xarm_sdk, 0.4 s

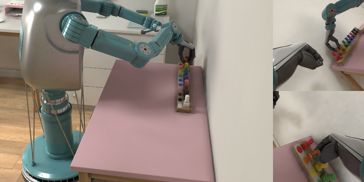R 702 -136 827, 4 -4 -100, 99 -12 4, 10, tips 15 32 124, 21 59 125, 4 56 125. L 709 47 863, 31 -64 -71, -31 64 -71, 0, tips 14 -43 124, 21 -53 125, 4 -49 125. Base. Camera -112 -1529 1560, 31 81 -51, 94 -34 3
right.set_servo_cartesian([701.9, -135.9, 827.1, 177.7, 1.9, 83.2])
right.set_gripper_position(88)
right.move_thumb(14.8, 32.4, 124.2)
right.move_index(21.1, 59.1, 125.0)
right.move_middle(4.3, 55.6, 125.0)
left.set_servo_cartesian([708.8, 47.4, 863.3, -135.0, -0.1, -154.1])
left.set_gripper_position(0)
left.move_thumb(14.1, -42.9, 123.6)
left.move_index(21.1, -52.7, 125.0)
left.move_middle(4.0, -49.5, 125.0)
base.move(0.0, 0.0, 0.0)

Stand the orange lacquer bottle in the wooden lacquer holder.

right.set_servo_cartesian([703.0, -137.8, 825.7, 178.5, 0.4, 83.3])
right.set_gripper_position(0)
right.move_thumb(16.0, 42.6, 121.2)
right.move_index(20.4, 49.9, 121.9)
right.move_middle(4.6, 54.2, 124.3)
left.set_servo_cartesian([708.7, 47.4, 863.3, -135.0, -0.1, -154.1])
left.move_thumb(13.2, -45.1, 122.7)
left.move_index(20.6, -50.9, 124.3)
left.move_middle(4.2, -48.8, 125.2)
base.move(-0.1, -0.1, 0.0)
